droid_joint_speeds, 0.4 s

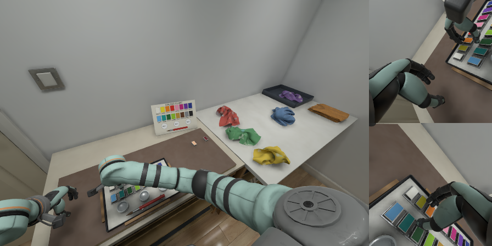R joints 48 8 -46 87 49 -112 94, 485 30 66, -13 -1 -99, 99 1 -13, 37, tips 13 15 104, 18 64 105, 3 64 106. L joints 33 52 -37 124 62 -91 72, 448 181 120, 0 -1 -100, -96 26 0, 37, tips 13 -14 105, 18 -64 105, 3 -64 106. Torso joints 286. Base. Camera 115 -41 627, 67 -41 -62, -49 -87 4

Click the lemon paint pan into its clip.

[-0.23, 0.67, 0.13, 0.78, 0.30, -0.05, -0.17, 0.54, 0.000, 0.000, 0.000, 0.000, 0.000, 0.000, 0.000, 0.000, 0.000, -0.01, 0.00, 0.00, -0.01, 0.00, 0.02, -0.01, 0.54, 0.000, 0.000, 0.000, 0.000, 0.000, 0.000, 0.000, 0.000, 0.000, 0.001, 0.000, 0.000, 0.000]
